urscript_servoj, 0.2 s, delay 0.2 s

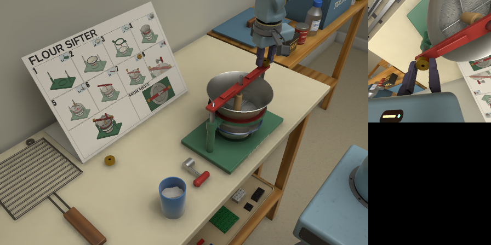R joints 1 12 -1 117 -16 60 3, 460 -14 1014, 0 0 -100, 36 93 0, 25. Torso joints 479. Camera 101 701 1509, 49 -55 -68, -75 -66 0
servoj([0.0115, 0.2103, -0.0255, 2.0365, -0.2727, 1.0399, 0.0472])
rq_move(168)
set_torso([0.479])

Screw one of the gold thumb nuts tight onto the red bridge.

servoj([-0.0902, 0.2302, -0.1638, 2.0121, -0.2330, 1.0583, 0.8290])
rq_move(255)
